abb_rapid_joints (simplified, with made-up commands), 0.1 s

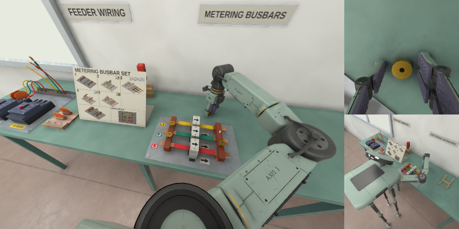R joints 55 96 -84 89 -84 96 -14, 776 -102 23, 0 0 -100, 74 -67 0, 46. Torso joints 620. Base. Head 12 45. Camera 236 17 502, 69 15 -71, 21 -98 0
MoveAbsJ [55.3,95.8,-84.2,88.6,-84.2,95.7,-13.7], v10, fine, tool0;
g_MoveTo 46.4;
Set_torso [619.5];
Set_base [0.0,0.0,0.0];
Set_head [12.0,44.9];

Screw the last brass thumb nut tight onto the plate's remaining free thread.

MoveAbsJ [55.3,95.9,-84.2,88.7,-84.2,95.7,-13.7], v10, fine, tool0;
g_MoveTo 19.4;
